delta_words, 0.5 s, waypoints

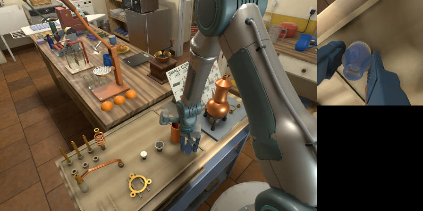R 103 697 500, 0 100 -1, -99 0 17, 38. Base. Camera 738, -2 66 75, 100 3 0

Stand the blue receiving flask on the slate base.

R up 17 tipaway 0 close 10 B500500500
